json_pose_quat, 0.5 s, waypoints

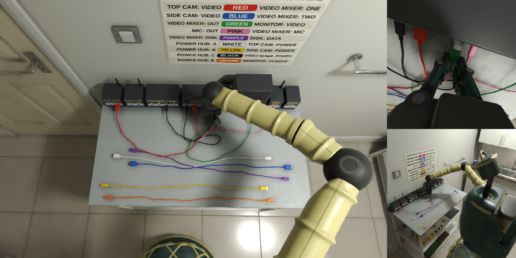R 802 -206 45, 1 -1 -100, -5 -100 1, 20. Base. Camera 371 -115 1119, 33 -1 -94, -4 -100 0
{"arm": {"position": [0.802, -0.206, 0.045], "rotation": [0.004, 1.000, -0.026, 0.003], "gripper": 0.020}, "base": [0.000, 0.000, 0.000]}

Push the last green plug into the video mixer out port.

{"arm": {"position": [0.819, -0.204, 0.045], "gripper": 0.000}}
